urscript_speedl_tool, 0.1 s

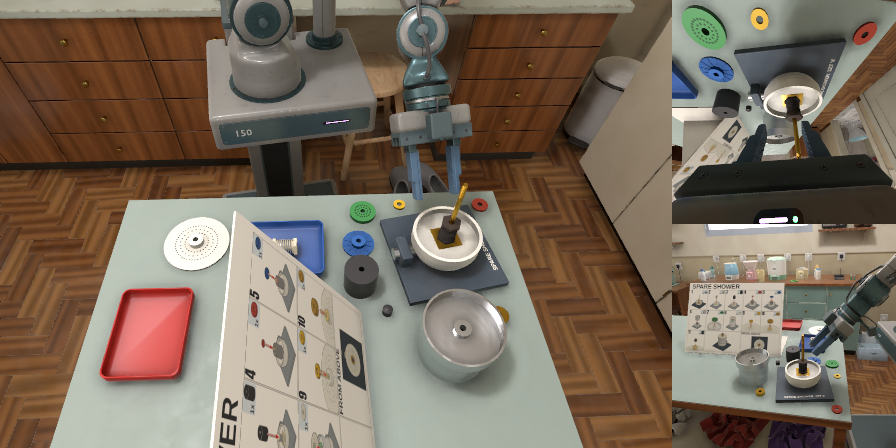R 162 499 450, 15 74 -65, 98 -1 22, 49. Base. Camera 627, 1 80 61, 100 -1 0

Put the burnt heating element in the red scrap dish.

speedl(in_tool([0.019, 0.053, 0.031, 0.01, -0.35, -0.01]), a=5)
rq_move(141)
set_base([0.000, 0.000, 0.00])
